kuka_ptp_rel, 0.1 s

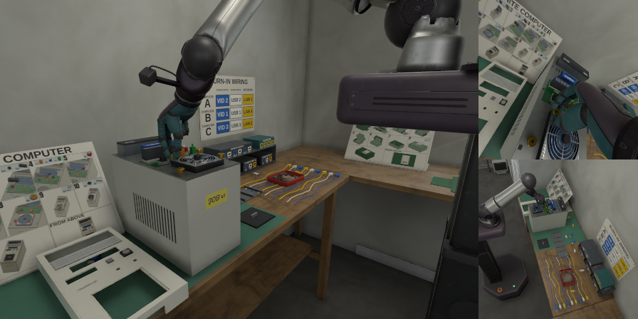R joints -2 57 45 109 71 -54 -56, 492 253 273, -1 2 -100, 99 -12 -1, 8, tips 14 34 124, 24 56 125, 6 57 125, -10 43 56, -22 42 51. Torso joints 894. Base. Camera -26 614 422, 63 -74 -26, -76 -65 0

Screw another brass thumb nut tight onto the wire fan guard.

PTP_REL {A1 -1.71, A2 1.98, A3 0.58, A4 -5.00, A5 6.62, A6 -6.13, A7 5.56}
GRIP(0.0)
